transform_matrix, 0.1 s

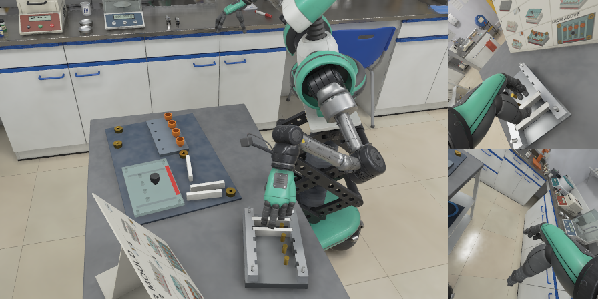R 390 -308 207, 0 0 -100, 100 0 0, 96, tips 15 -12 123, 21 106 124, 4 106 125, -13 107 122, -28 104 102. L 278 665 79, 4 2 -100, -13 -99 -2, 23, tips 15 -28 124, 24 -66 125, 6 -65 125, -10 -40 66, -21 -39 59. Base. Camera 398 1368 844, 0 -79 -61, -100 -2 3
right matrix: 0.001 1.000 0.000 0.390 1.000 -0.001 -0.001 -0.308 -0.001 0.000 -1.000 0.207; gripper: 0.096; thumb: 0.015 -0.012 0.123; index: 0.021 0.106 0.124; middle: 0.004 0.106 0.125; ring: -0.013 0.107 0.122; little: -0.028 0.104 0.102
left matrix: 0.990 -0.133 0.041 0.278 -0.133 -0.991 0.015 0.665 0.039 -0.020 -0.999 0.079; gripper: 0.023; thumb: 0.015 -0.028 0.124; index: 0.024 -0.066 0.125; middle: 0.006 -0.065 0.125; ring: -0.010 -0.040 0.066; little: -0.021 -0.039 0.059
base: 0.000 0.000 0.000

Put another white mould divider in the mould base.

right matrix: 0.001 1.000 0.000 0.390 1.000 -0.001 -0.001 -0.309 -0.001 0.000 -1.000 0.206
left matrix: 0.960 -0.278 0.035 0.307 -0.278 -0.961 0.006 0.634 0.032 -0.015 -0.999 0.087; thumb: 0.015 -0.027 0.124; middle: 0.006 -0.066 0.125
